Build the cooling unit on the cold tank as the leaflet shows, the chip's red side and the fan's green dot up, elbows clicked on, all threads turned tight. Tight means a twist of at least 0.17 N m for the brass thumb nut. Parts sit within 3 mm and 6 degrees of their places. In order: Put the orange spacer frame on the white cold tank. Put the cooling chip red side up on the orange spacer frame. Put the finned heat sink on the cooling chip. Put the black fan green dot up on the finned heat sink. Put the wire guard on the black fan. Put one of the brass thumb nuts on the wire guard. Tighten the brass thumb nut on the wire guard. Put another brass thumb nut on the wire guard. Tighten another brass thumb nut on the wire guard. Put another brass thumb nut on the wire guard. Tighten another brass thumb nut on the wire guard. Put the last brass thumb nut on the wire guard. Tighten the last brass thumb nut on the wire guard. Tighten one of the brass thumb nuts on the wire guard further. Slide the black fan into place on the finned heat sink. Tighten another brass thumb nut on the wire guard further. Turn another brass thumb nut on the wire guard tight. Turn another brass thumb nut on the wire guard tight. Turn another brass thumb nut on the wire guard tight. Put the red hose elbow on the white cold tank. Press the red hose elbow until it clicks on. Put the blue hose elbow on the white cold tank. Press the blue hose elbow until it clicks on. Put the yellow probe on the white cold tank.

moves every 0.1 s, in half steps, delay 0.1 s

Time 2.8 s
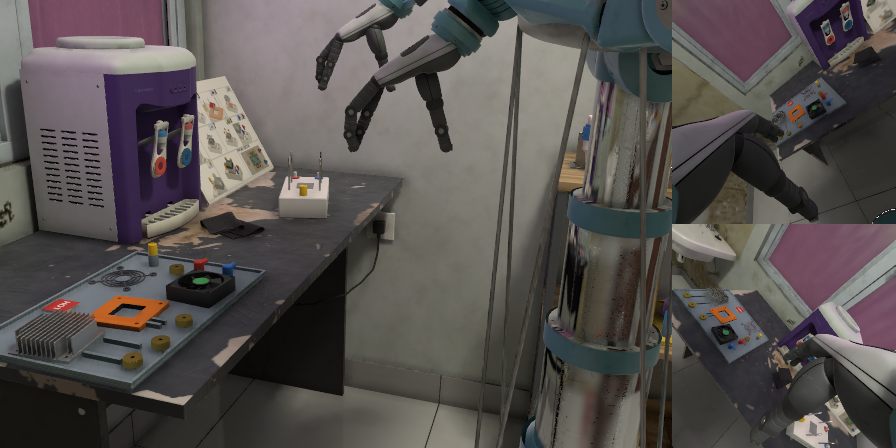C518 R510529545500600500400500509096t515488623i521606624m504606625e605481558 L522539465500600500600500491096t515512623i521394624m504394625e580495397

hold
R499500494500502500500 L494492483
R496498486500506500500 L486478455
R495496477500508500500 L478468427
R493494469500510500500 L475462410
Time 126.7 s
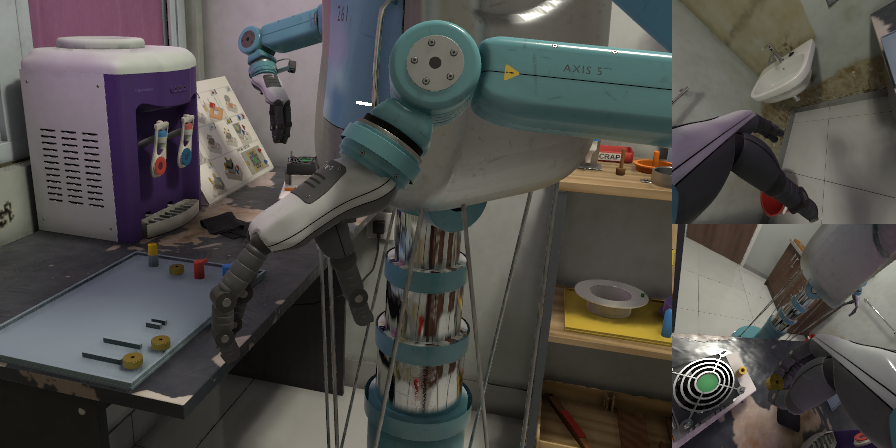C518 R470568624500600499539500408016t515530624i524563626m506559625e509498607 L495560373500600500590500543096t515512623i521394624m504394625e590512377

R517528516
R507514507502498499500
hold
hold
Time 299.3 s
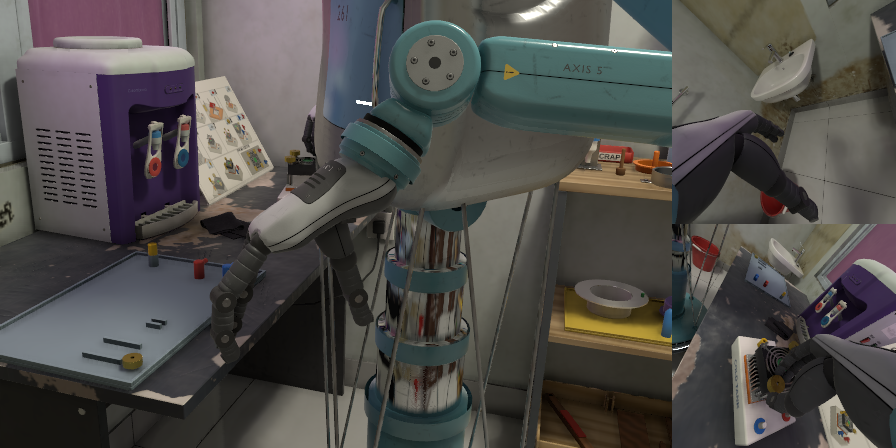C518 R494579645500600500424500435026t515526624i523567625m507567625e518510598 L495560373500600500590500543096t515512623i521394624m504394625e590511377

hold
R501500497500502500500t500504500i500496500m500495500
R501500497500506500500
R502500499500510500500t500504500i500496500
R500500500500514500500t500501500i501500500m499500500
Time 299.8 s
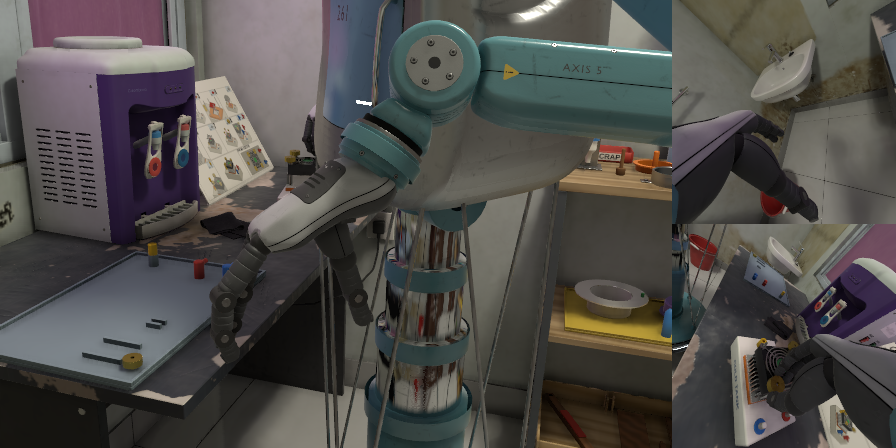C518 R494579645500600500423500436021t515528624i524565625m507564625e519511598 L495560373500600500590500543096t515512623i521394624m504394625e590511377

R500500500500530500500t501505499i500498499m500499499
R500502500500548500500t501510497i499496498m500496498
R499502498500572500500t502513496i499494498m500495498e549550435
R499502498500592500500
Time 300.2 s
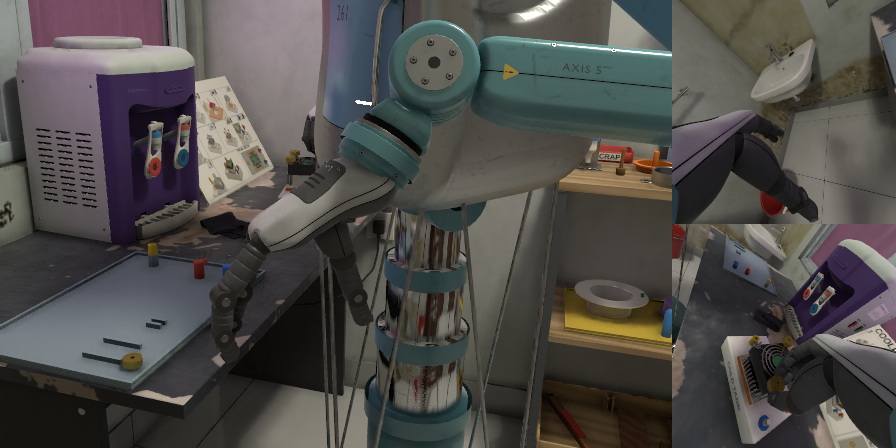C518 R494579645500600500411500455018t514529624i524564625m506562624e525515593 L495560373500600500590500543096t515512623i521394624m504394625e590511377

R499500498501602502500t503512497
R498500497501602502500
R496500498501602502500e508556406
R496500498500604500500
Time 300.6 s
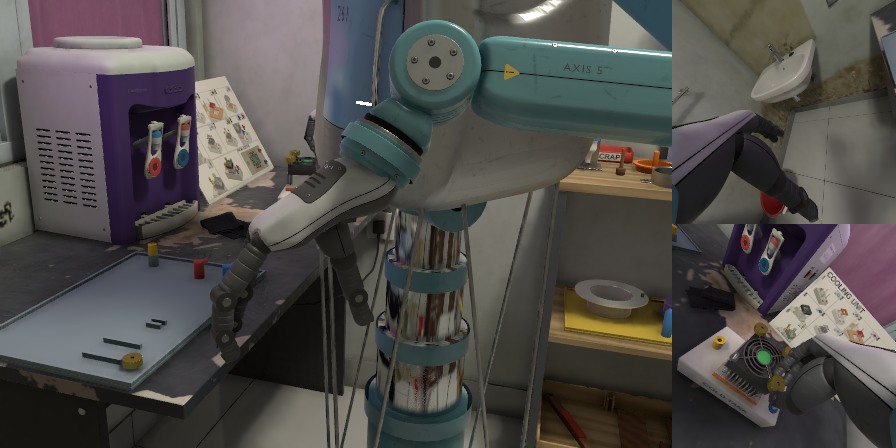C518 R494579645501600500403501524017t513530624i524563625m506561624e535526574 L495560373500600500590500543096t515512623i521394624m504394625e590511377

R496500498500604500500e467552419
R494502499501602502500
R494500499501602502500e419550442
R493500500502604499500
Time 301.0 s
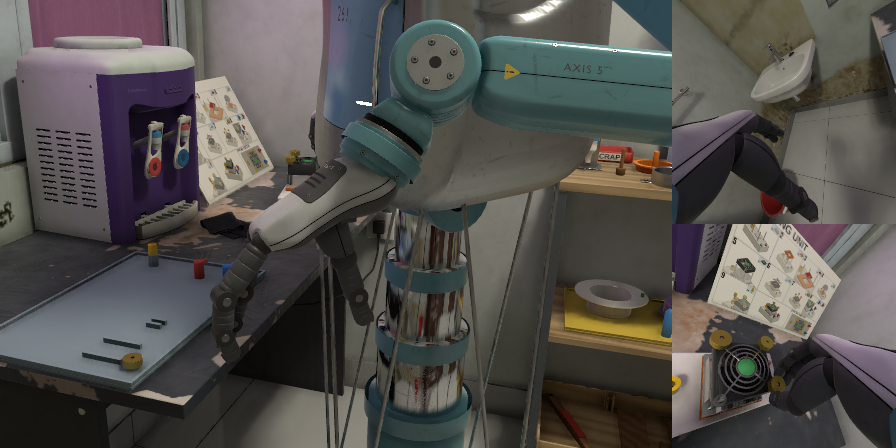C518 R495579644500600499446500584017t513530624i524563625m506561624e529537557 L495560373500600500590500543096t515512623i521394624m504394625e590511377

R493500500501604497500t505512497m500496499
R493500500500604500500
R494500501500604500500
R494500501499604498500
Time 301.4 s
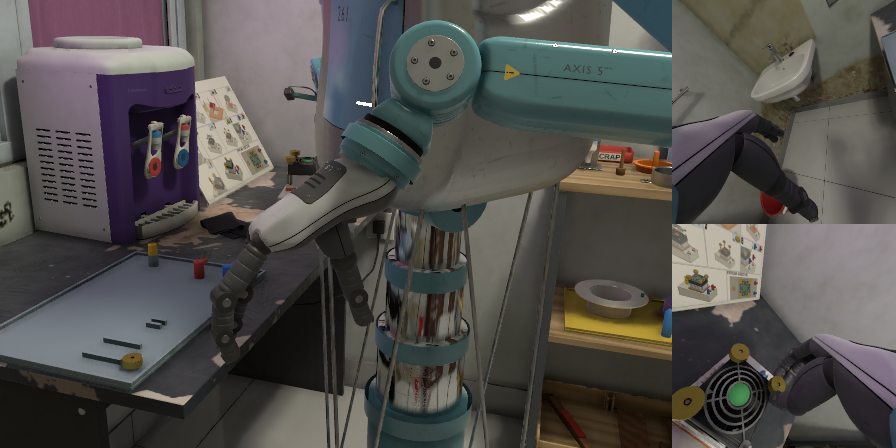C518 R495579644499600500519500598017t512530624i524563625m506561624e506545550 L495560373500600500590500543096t515512623i521394624m504394625e590511377

R494500501499602498500
R494500501501602497500t506512497i499495499
R495500503501604497500
R495500503499604498500
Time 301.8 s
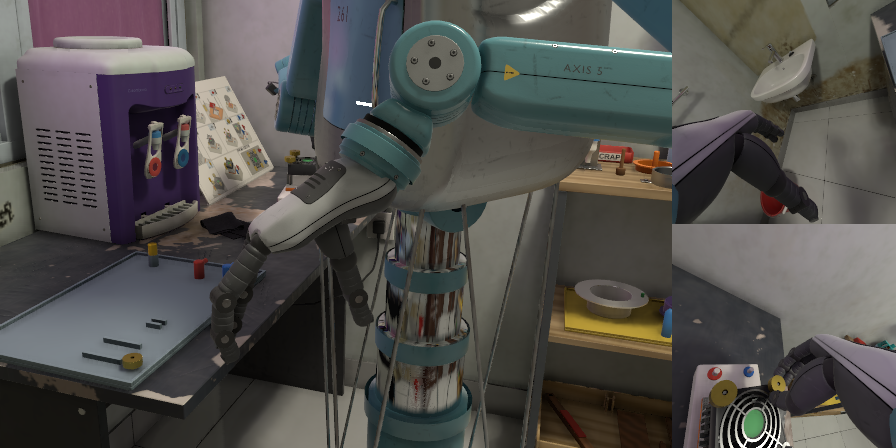C518 R495579644499600500581500558017t513531624i524563625m506561625e483541557 L495560373500600500590500543096t515512623i521394624m504394625e590511377

R496500505499602498500
R498500504499602498500
R500500504500604500500
R500500504498602501500
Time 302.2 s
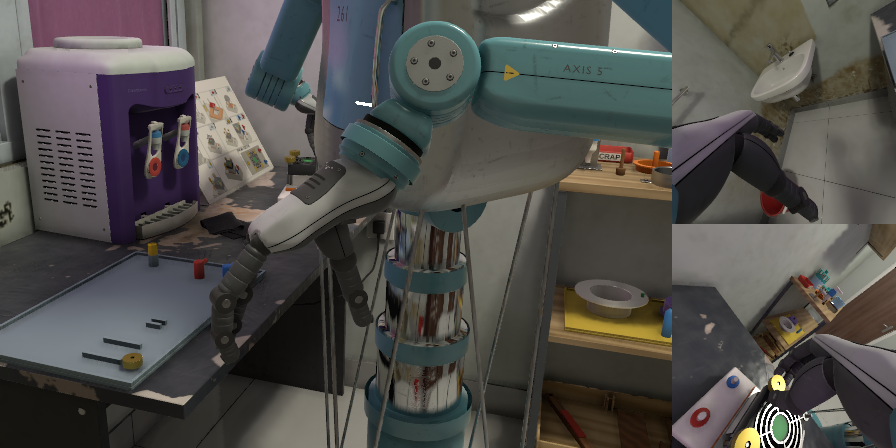C518 R494580643500600501599500486017t514531624i524564625m506561625e471530573 L495560373500600500590500543096t515512623i521394624m504394625e590511377

R500498504497586499500
R499498503499566498500
R499498503500536500500
R499498503500512500500
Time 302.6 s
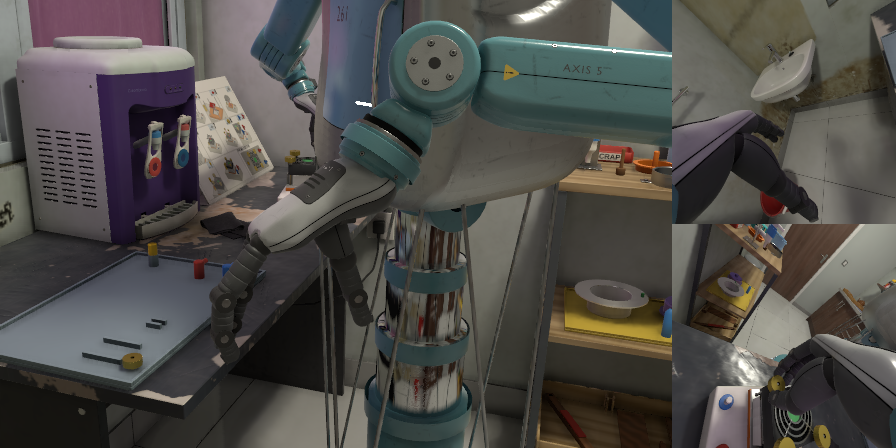C518 R494580644500600500571500430017t514530624i524563625m506561624e474516591 L495560373500600500590500543096t515512623i521394624m504394625e590511377

hold
hold
R502500503t504509498i499496499
R503500505498498501500t501503500i500498500m500499500
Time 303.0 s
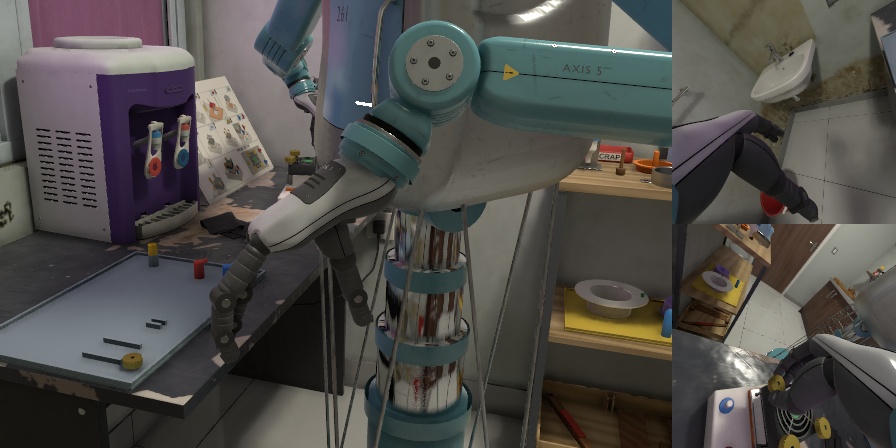C518 R494580644500600500567500426017t514530624i524563625m506561625e475515592 L495560373500600500590500543096t515512623i521394624m504394625e590511377

R503498505498496501500t500499500i500501500m500501500
R502498503500492500500t500499500i500501500m500501500
R502500503500484500500t501498500i500502500m500502500
R499500503500472500500t501498500i500503500m500502500
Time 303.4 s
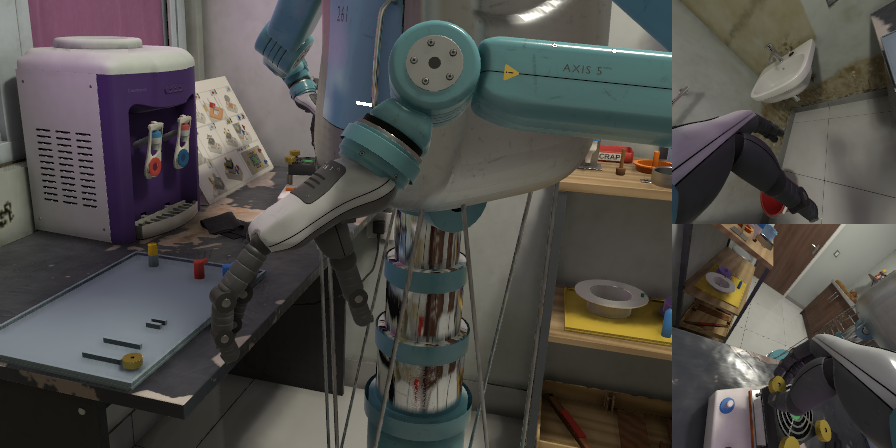C518 R494580644500600500570500428020t513528624i524565625m506563625e475515592 L495560373500600500590500543096t515512623i521394624m504394625e590511377

R501500502500450500500i500502500
R500500500500428500500
R497500499500410500500
R497500499500398500500m500502500
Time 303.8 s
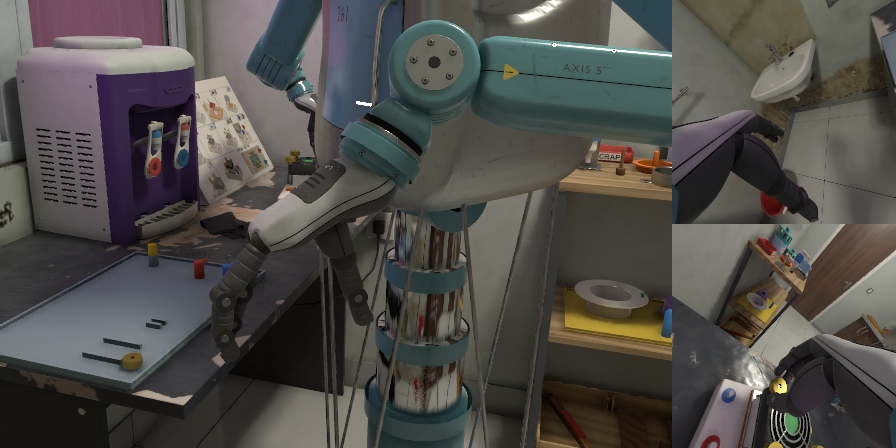C518 R495580645500600500593500463024t514527624i524567625m506565625e471523583 L495560373500600500590500543096t515512623i521394624m504394625e590511377

R497500499500392500500
R500500500500390500500
R500500500500390500500t501500500e565554420
R500498500500392500500
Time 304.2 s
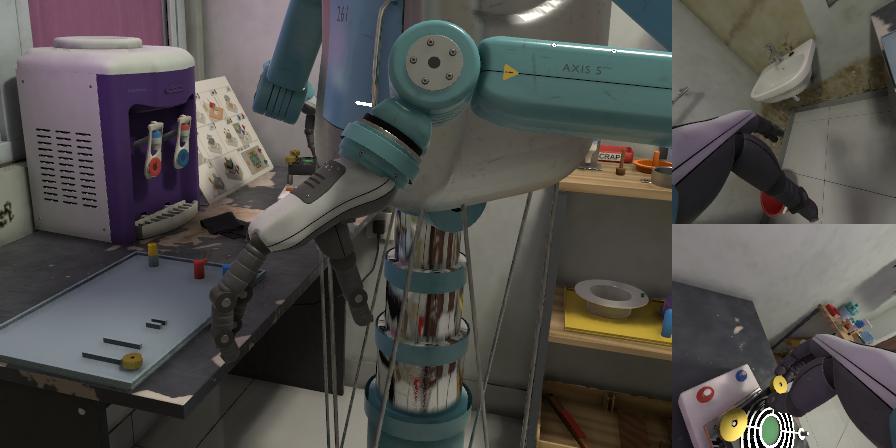C518 R494580644500600500591500541025t514527624i524567625m506566625e475537563 L495560373500600500590500543096t515512623i521394624m504394625e590511377

R503500501500392500500
R503500501500392500500
R501500502500392500500
R501500502499392503500m500501500
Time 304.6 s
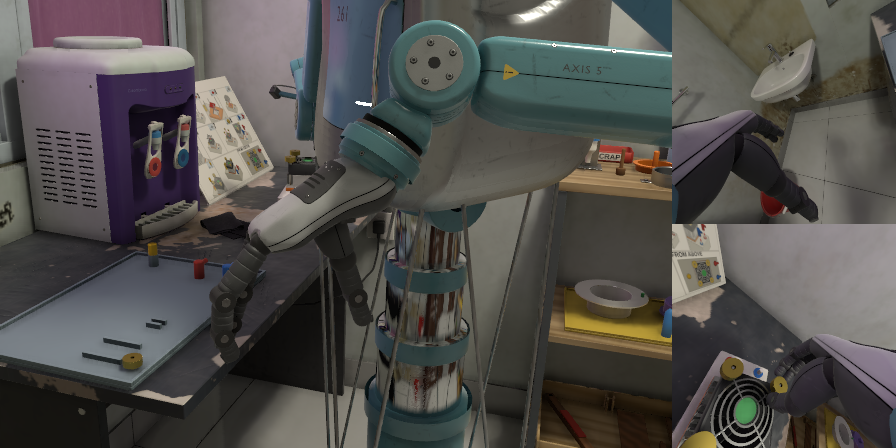C518 R494580644501600500534500594025t515527624i524567625m506567625e494544551 L495560373500600500590500543096t515512623i521394624m504394625e590511377

R503500501499392503500
R504500502499392503500
R504500502498392501500
R504498502498392501500
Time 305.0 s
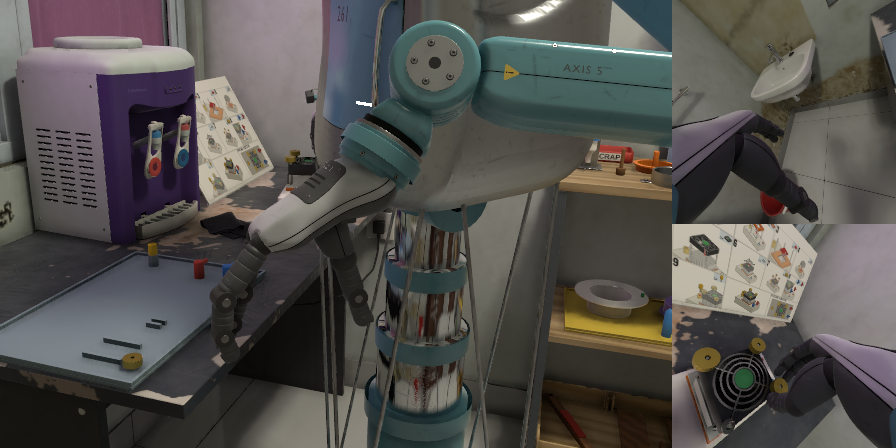C518 R494580644501600500456500590025t515527624i524567625m506568625e521541553 L495560373500600500590500543096t515512623i521394624m504394625e590511377

R502498503499392503500e556444579
R502498503499394503500
R500498504498408501500
R499498503498430501500
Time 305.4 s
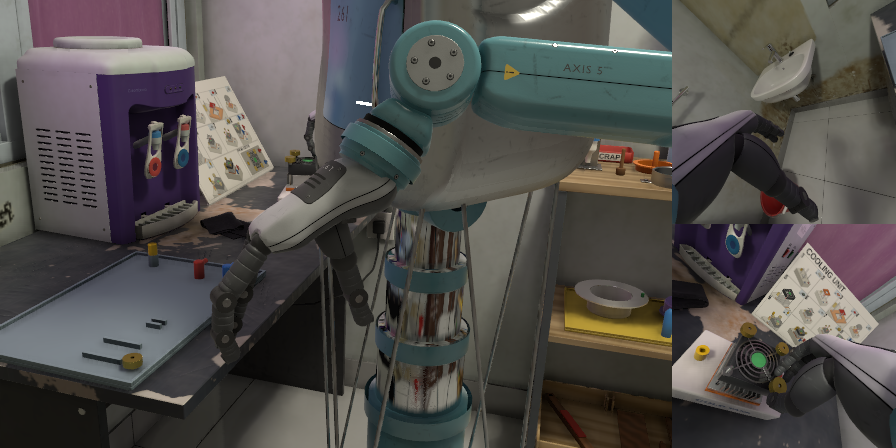C518 R494580644500600500406500533026t515526624i524567625m506568625e534530569 L495560373500600500590500543096t515512623i521394624m504394625e590511377

R498498501498460501500
R500498500500486500500
hold
hold
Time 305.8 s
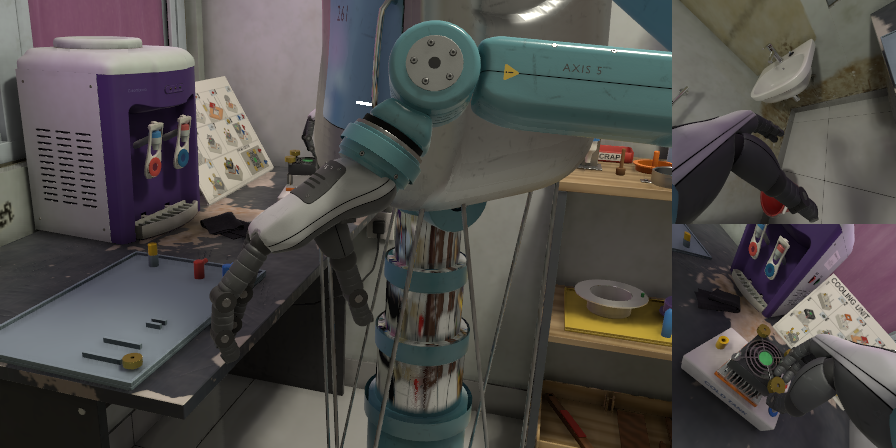C518 R494579645500600500400500508026t515526624i524567625m506568625e533524578 L495560373500600500590500543096t515512623i521394624m504394625e590511377

Rt500503500i500498500m500498500
R499500503t500505500i500495500m500495500
R501500502500502500500
Rt500499500i500495500m500495500
R500502500500504500500t500505498i499498499m500499499
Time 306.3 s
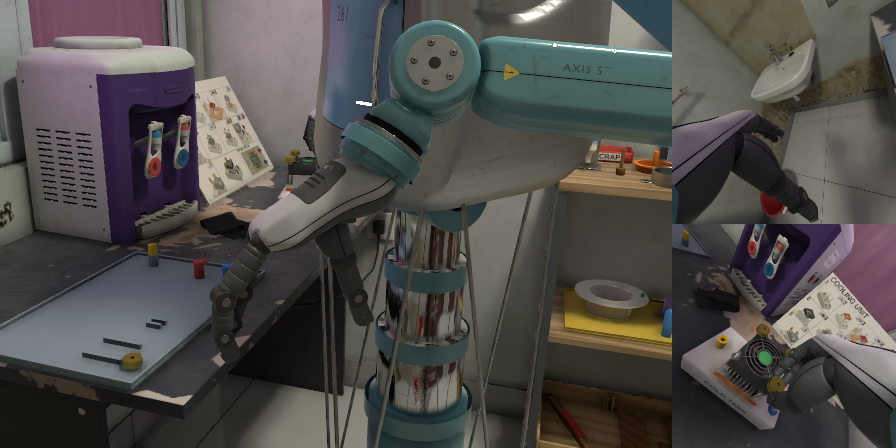C518 R494579645500600500400500509020t515528625i524564626m506563625e533524578 L495560373500600500590500543096t515512623i521394624m504394625e590511377

R498502501500506500500t501516495i499493497m500495497
R500500500500510500500t503527491i498489496m499491495
R500500500500514500500t503529489i498487495m499489495
R497500499500524500500t504527490
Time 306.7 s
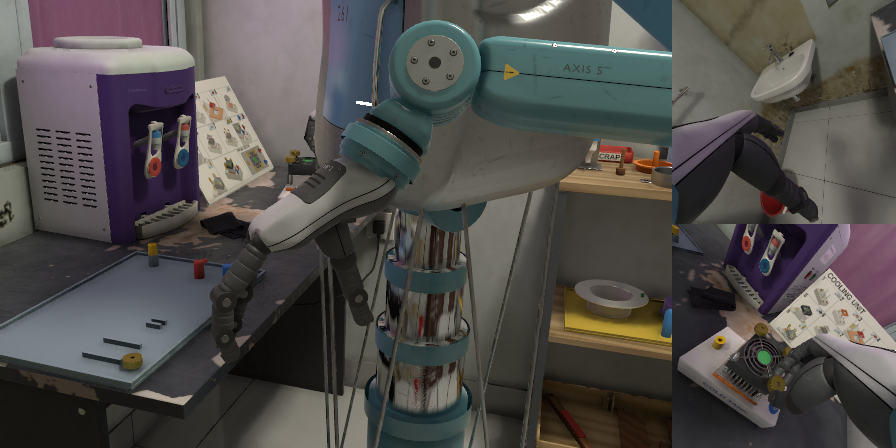C518 R495579645500600500401500515016t514531624i524563625m506560623e534525577 L495560373500600500590500543096t515512623i521394624m504394625e590511377

R497500499500536500500i497486495m500491497e500524465
R497500499500558500500
R497500499500578500500
R497502499501586502500e480542433
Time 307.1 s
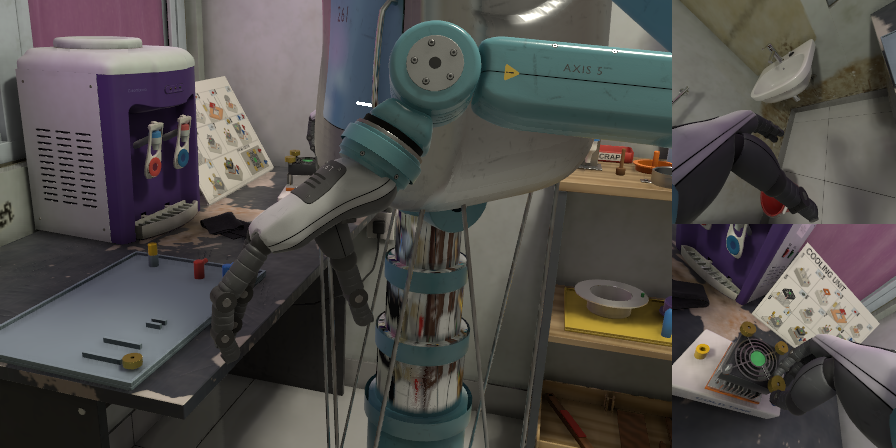C518 R495580645500600499412501547015t512531624i523562625m506560624e534529570 L495560373500600500590500543096t515512623i521394624m504394625e590511377

R496502500501588502500
R496502500500590500500t508527490
R496502500500590500500e424542453
R496502500502590499500
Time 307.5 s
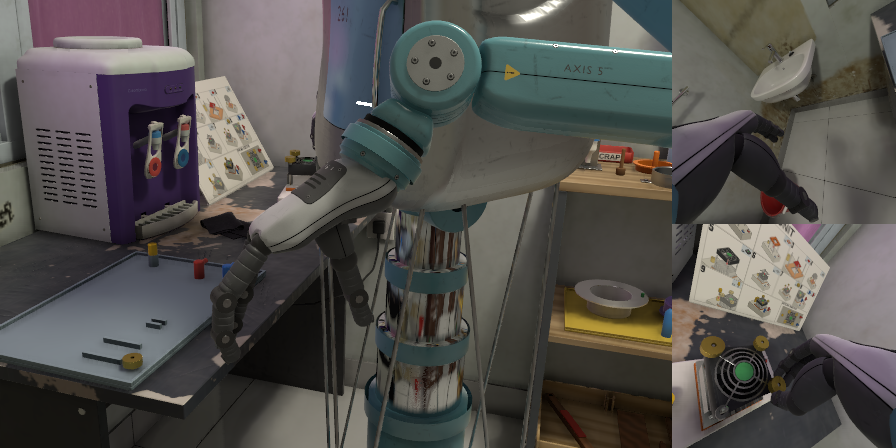C518 R495580645500600499457500590015t511531624i523561625m506560624e528538557 L495560373500600500590500543096t515512623i521394624m504394625e590511377

R496502500502586499500t510527489
R496502500500574500500
R496502500500560500500
R496502500500534500500t512527490m500491496
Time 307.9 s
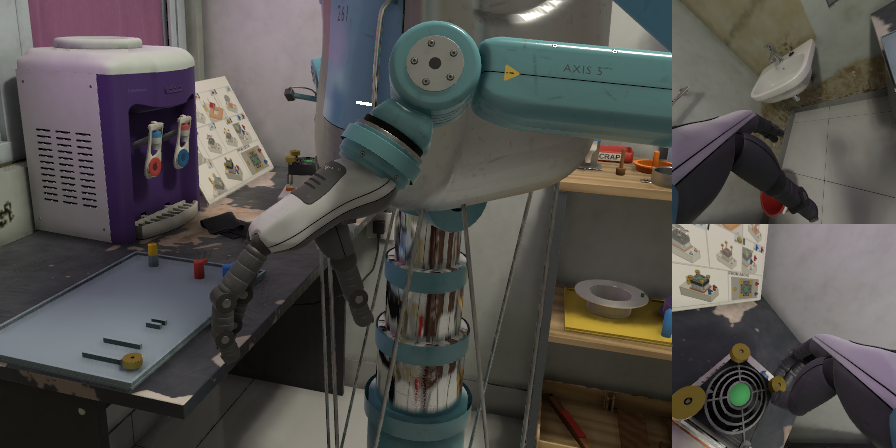C518 R495580644500600500513500599015t510531623i523561624m506560624e510544551 L495560373500600500590500543096t515512623i521394624m504394625e590511377

R497502502500512500500
hold
R497502502500502500500
Rt513527490
hold
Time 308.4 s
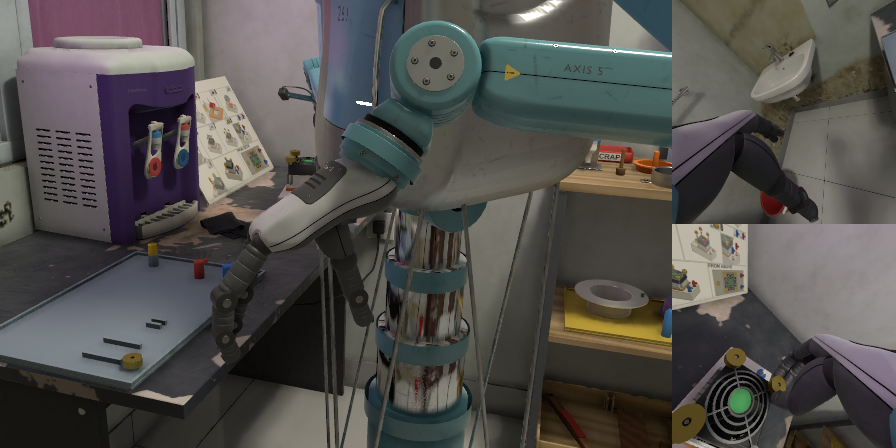C518 R495580644500600500523500597015t510531624i523561625m506560624e504545551 L495560373500600500590500543096t515512623i521394624m504394625e590511377

R494502501500504500500t514528489
R492502503500516500500
R492502503500530500500
R492502503500546500500
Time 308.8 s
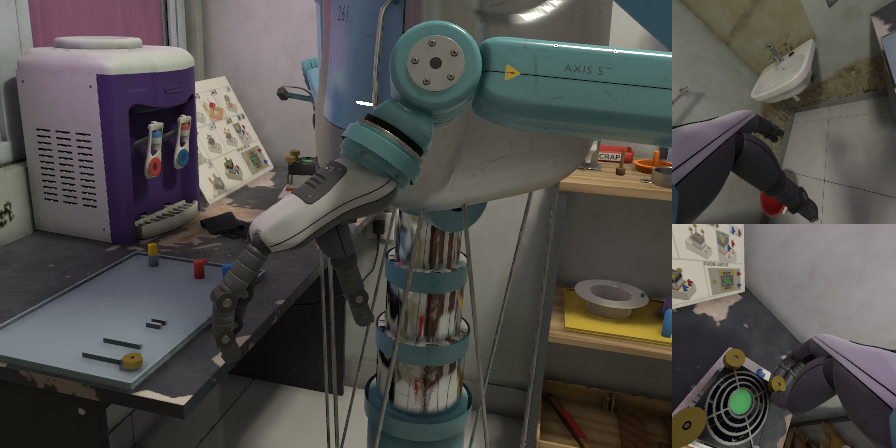C518 R495580644500600500528500596015t511531624i523562625m506560624e503545551 L495560373500600500590500543096t515512623i521394624m504394625e590511377

R492504503500554500500
R491502501501548502500
R491502501501538502500t514528489
R492504503500524500500
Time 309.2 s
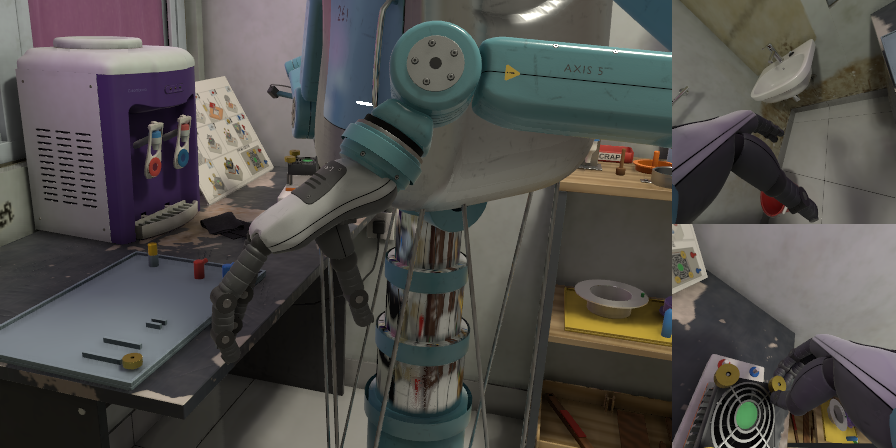C518 R494580644500600501558499582015t512531624i523562625m506561624e492544552 L495560373500600500590500543096t515512623i521394624m504394625e590511377

Rt509527489m499487494
Rt501523491
R500502496t491514494i499490497m500487495
hold
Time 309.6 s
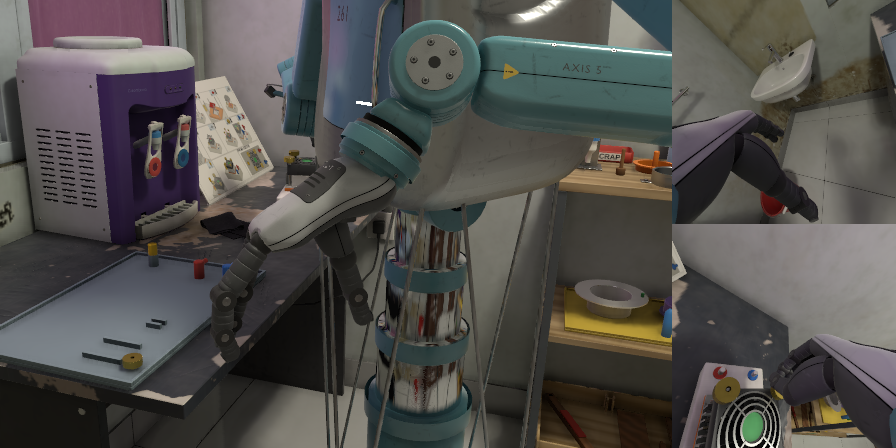C518 R494580645500600501566499575000t528550617i522556623m505559623e488543554 L495560373500600500590500543096t515512623i521394624m504394625e590511377

R497496495498500501500t492505498i500493498m500491497
R497490495t492495503i500499500m500497499
R498482497498500501500t490484506i501506501m501504501
R498478497t489480506i501508501m501506501
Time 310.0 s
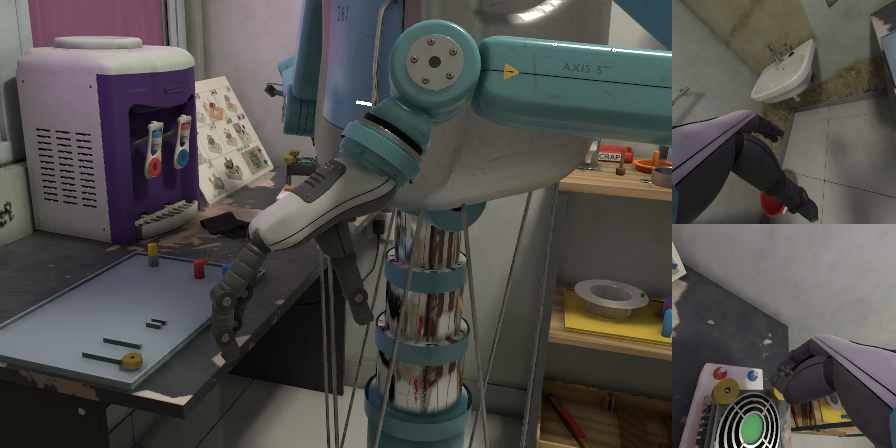C518 R494579645500600500566500575000t527549618i523556624m505559624e488543554 L495560373500600500590500543096t515512623i521394624m504394625e590511377

R498480497t489482505m501505501
R501484497497500499500t491487502m500503501
R500488500t497496500
Rt499499500
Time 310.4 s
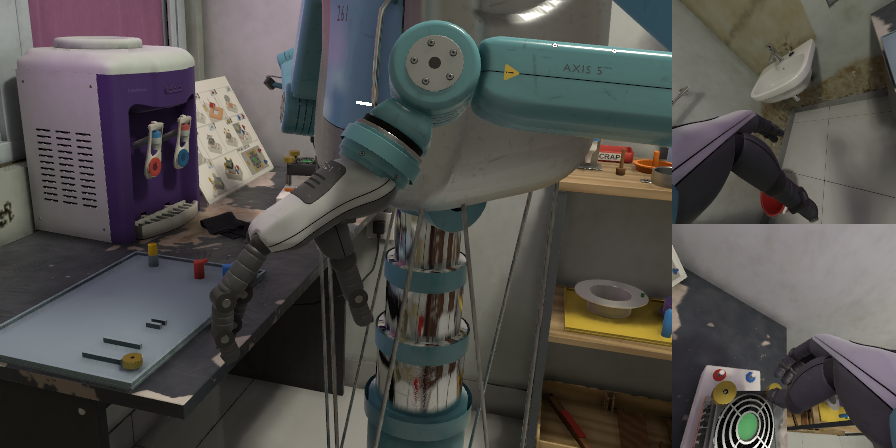C518 R493575644500600499566501575020t516530624i524564625m506565625e487543555 L495560373500600500590500543096t515512623i521394624m504394625e590511377

Rt501501500
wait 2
Rt500495500i500505500m500505499
hold
Rm500504500
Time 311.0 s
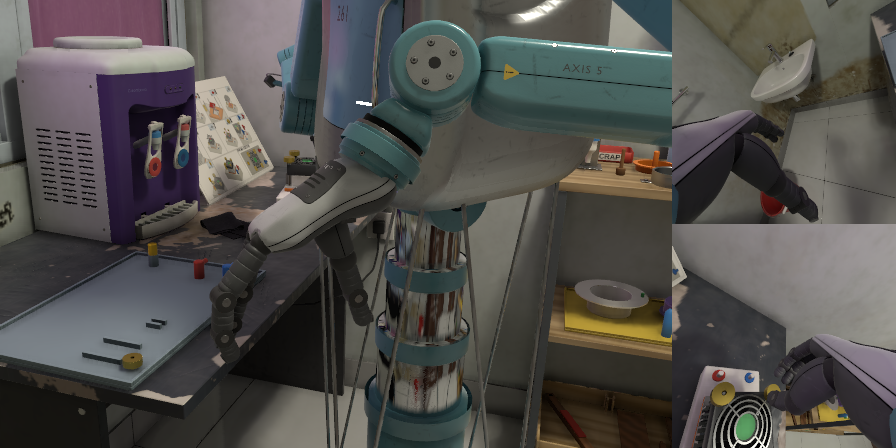C518 R493575644500600499566501575022t515528624i524565625m506565625e487543555 L495560373500600500590500543096t515512623i521394624m504394625e590511377

hold
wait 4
R501500497
R504500495
R505500492501500502500
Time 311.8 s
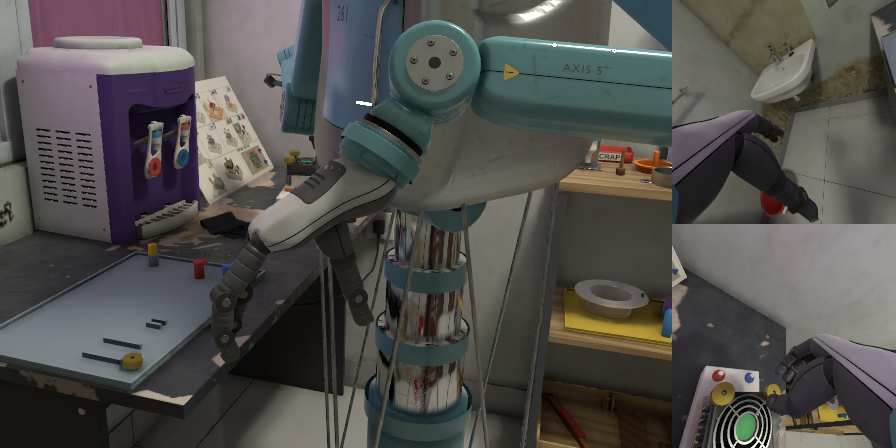C518 R493575644500600499566501575030t515524624i524569625m506570625e487543555 L495560373500600500590500543096t515512623i521394624m504394625e590511377

R503500493
R502500496
hold
hold
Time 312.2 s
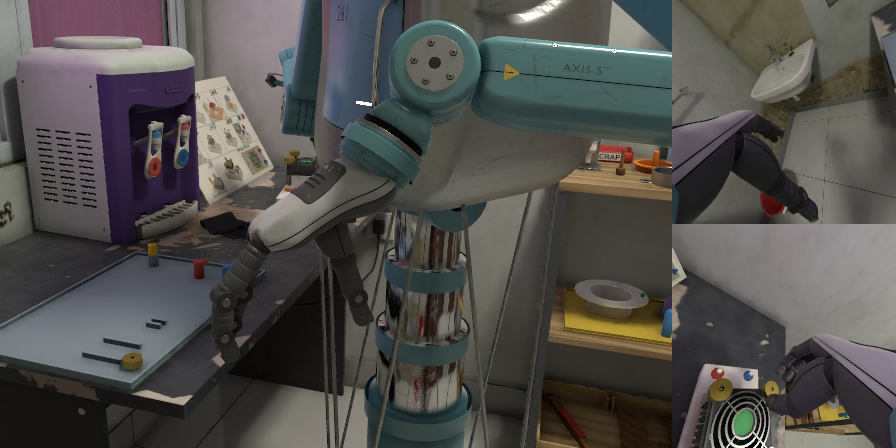C518 R494574643499600500566501575030t515524624i524569625m506569625e488543554 L495560373500600500590500543096t515512623i521394624m504394625e590511377

hold
R499514498501500497500
R499524498
R499524498
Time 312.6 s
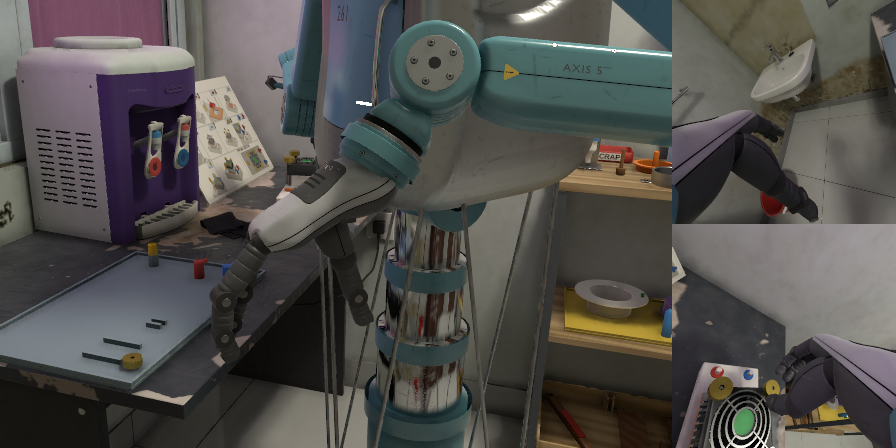C518 R494576643500600500566500575030t515524624i524569625m506569625e488543554 L495560373500600500590500543096t515512623i521394624m504394625e590511377

R500518500
R500510500
R500504500
hold
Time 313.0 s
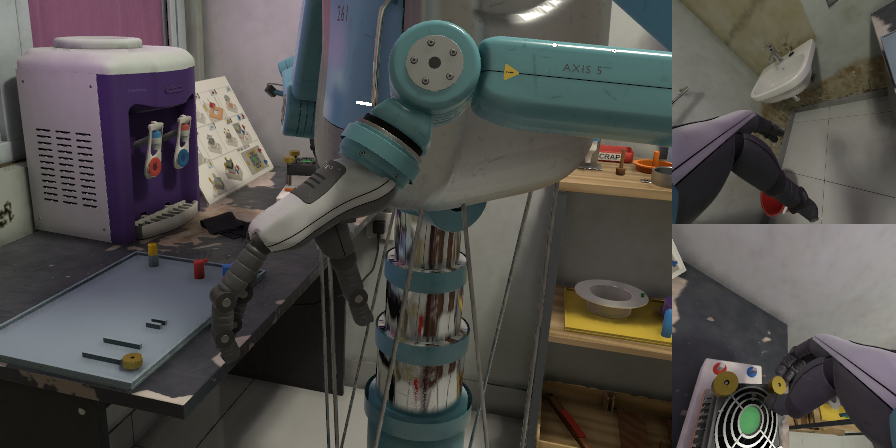C518 R494580643500600500566500575030t515524624i524569625m506569625e488543552 L495560373500600500590500543096t515512623i521394624m504394625e590511377

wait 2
Rt500505500i500496500m500495500
Ri500490500
Rt500505500m500495500
R498500501502502499500t500504500i500496500m500495500
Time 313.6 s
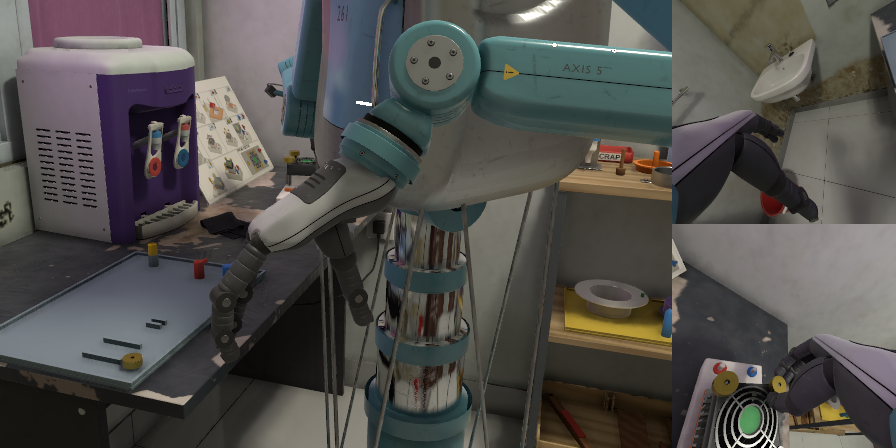C518 R494580643500600500566500575022t515528624i524564625m506565625e488543552 L495560373500600500590500543096t515512623i521394624m504394625e590511377

R498500501500504500500t500501500m500499500
R500500500500506500500t501509498i499496499m500497499
R500500500500510500500t502515496i498493498m500494497
R500500500500514500500
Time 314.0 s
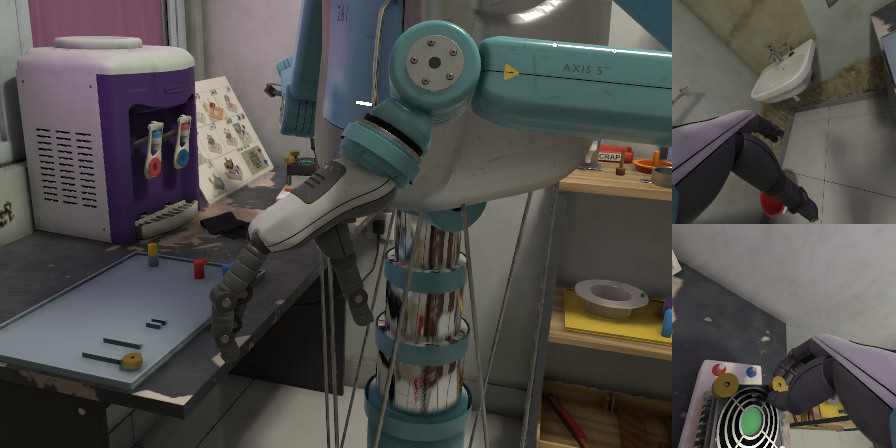C518 R494580643501600500569499573018t514529624i524562625m506563625e487543553 L495560373500600500590500543096t515512623i521394624m504394625e590511377

R501500502500524500500t503515495i499491497m500492497
R500500500500532500500t503516495i499490497
R500500500500534500500t505519494m499491496
R500500500500528500500t506521494i498490497m499489496
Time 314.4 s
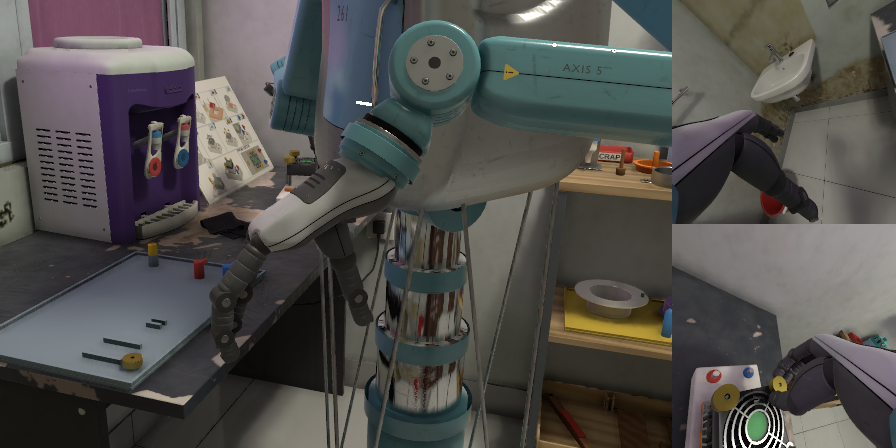C518 R494580643500600500581500559017t512530624i525561625m507563625e483542555 L495560373500600500590500543096t515512623i521394624m504394625e590511377

R502500499500522500500t507522493i497490497
R502498499500518500500
Ri497489496
hold
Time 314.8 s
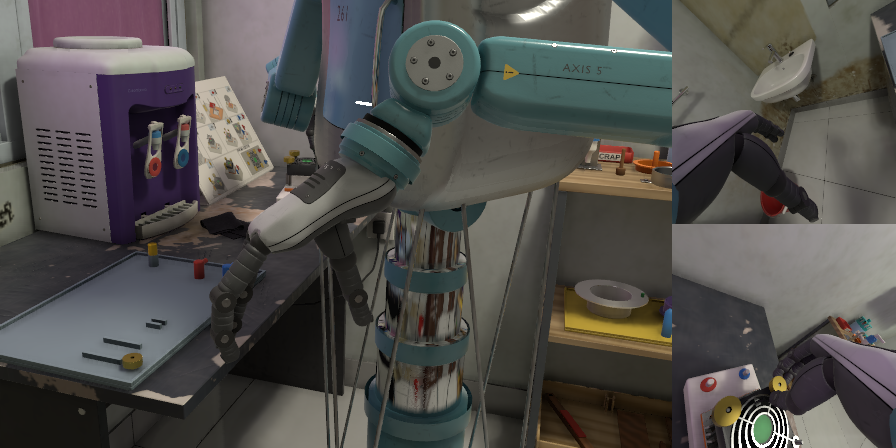C518 R494580643500600500589500546016t512530624i524561626m506562625e479540558 L495560373500600500590500543096t515512623i521394624m504394625e590511377

hold
R501500502500516500500t508522492
R501500502500532500500
R501500502499534498500
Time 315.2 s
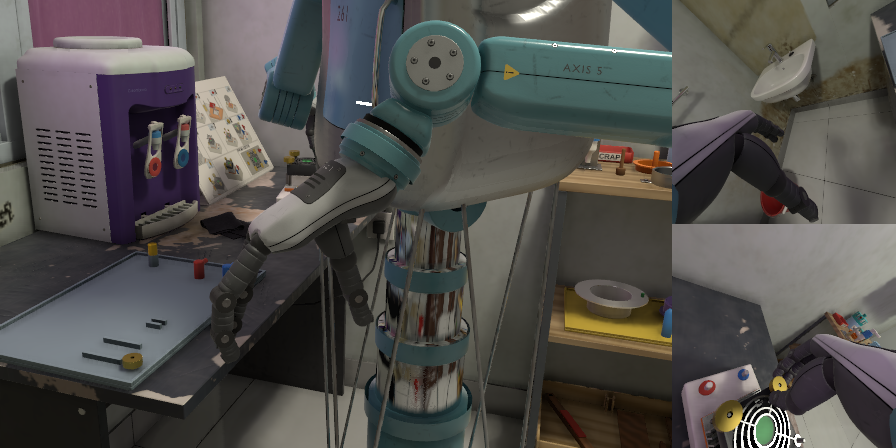C518 R494580643500600500592500538016t513530624i524561625m506562625e478539559 L495560373500600500590500543096t515512623i521394624m504394625e590511377

R500500500499530498500
R502500499500526500500
R502500499500520500500
R502500499500512500500
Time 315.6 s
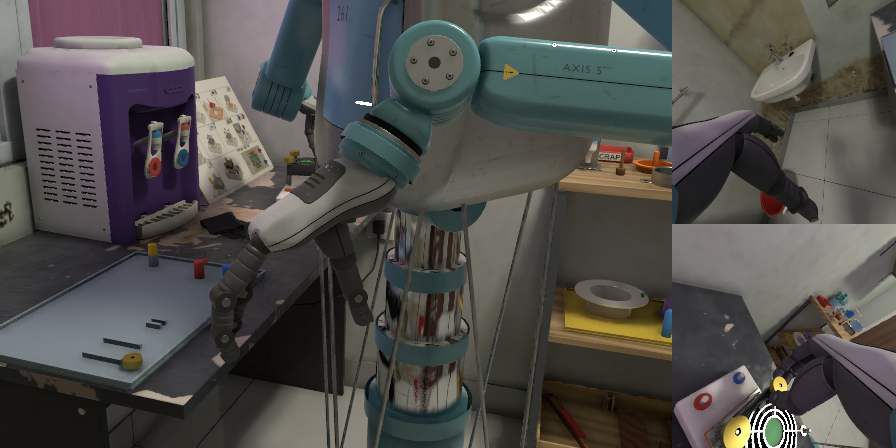C518 R494580643501600500598499519016t512530624i524560625m507563625e474536565 L495560373500600500590500543096t515512623i521394624m504394625e590511377

Rt509522493m499489495
hold
hold
Rt505512497i499495499m500495498
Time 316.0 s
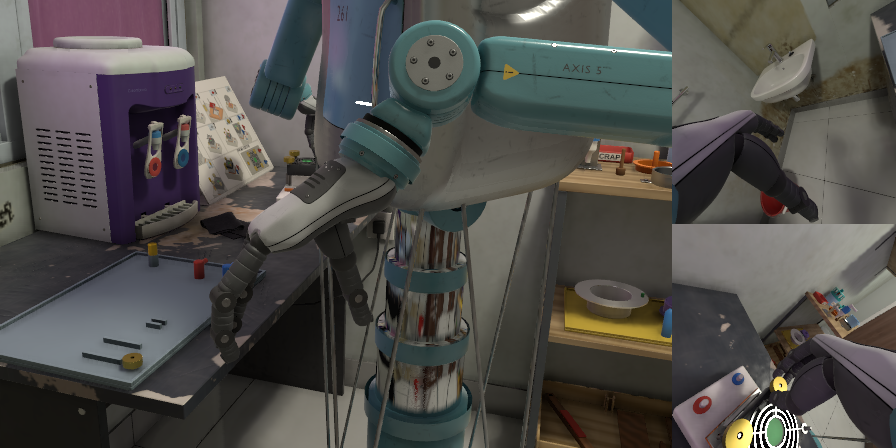C518 R494580643501600500599499515016t512530624i524560625m506562625e474535566 L495560373500600500590500543096t515512623i521394624m504394625e590511377

Rt499500500i500500501m501500500
Rt500499500i500501500m500501500
Rt500499500i500502500m500502500
Rt501499500i500502499m500502500
Rt501498500i500503500m500503500
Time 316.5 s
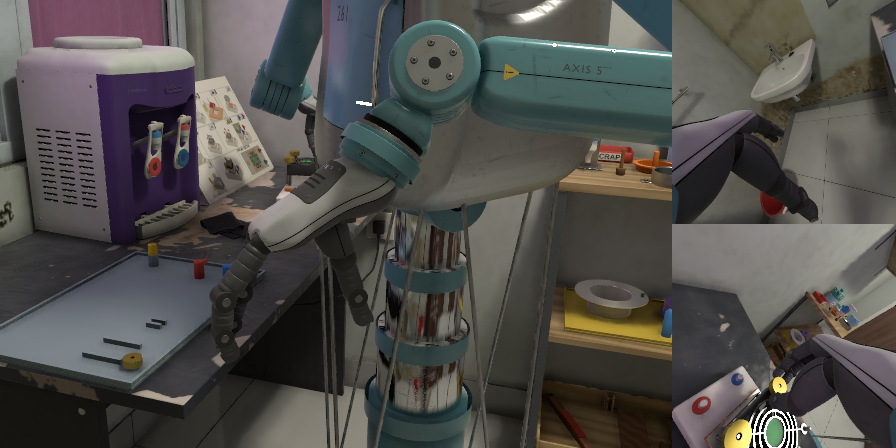C518 R494580643501600500599499515020t511528624i524562625m507564625e474535566 L495560373500600500590500543096t515512623i521394624m504394625e590511377

Rt501496499i500504499m500504500
Ri500503500m500503500
Rt501499500i500503500
Rt502501501
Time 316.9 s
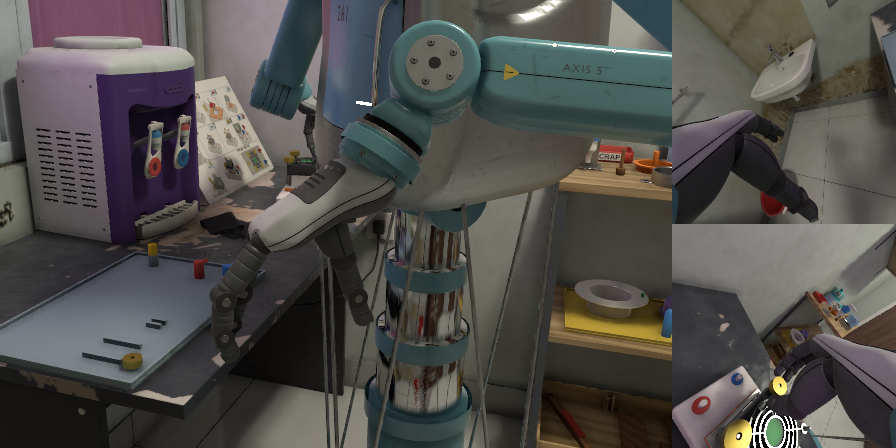C518 R494580643501600500599499515027t512524624i524566625m507568625e474535566 L495560373500600500590500543096t515512623i521394624m504394625e590511377

hold
Rt502501500i499501500
hold
hold
R500488500t501498500i500502500m500502500
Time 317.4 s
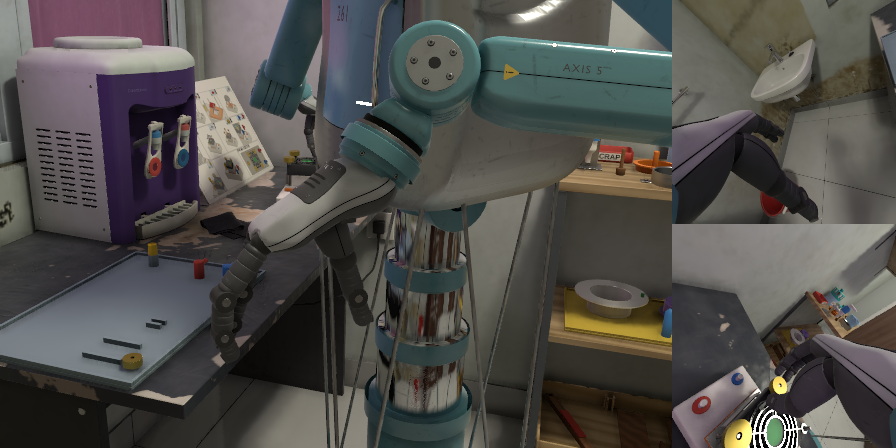C518 R494580643501600500599499515027t515526624i524567625m507568626e474535566 L495560373500600500590500543096t515512623i521394624m504394625e590511377

R500476500500496500500
R497462499500478500500
R494454499500458500500
R489448497500440500500
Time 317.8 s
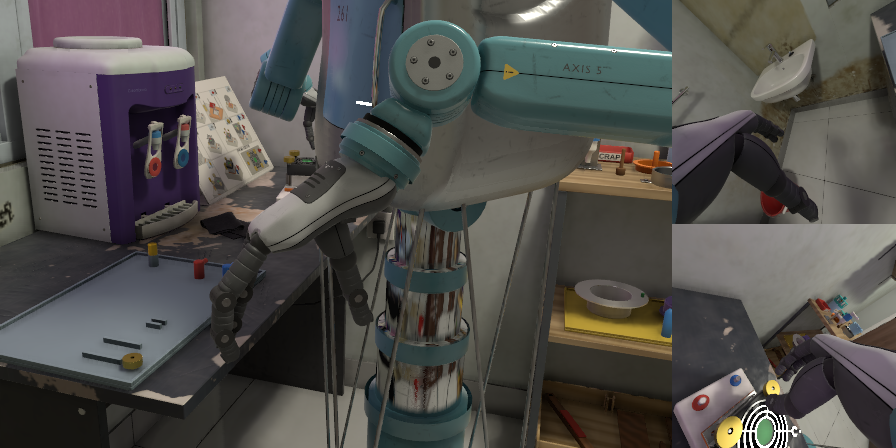C518 R494574643501600500597499526031t515524624i524569625m507570626e474536564 L495560373500600500590500543096t515512623i521394624m504394625e590511377

R480448494500430500500
R464460487500424500500e536524459
R452476483500424500500e539522460
R447494479500424500500e539520460
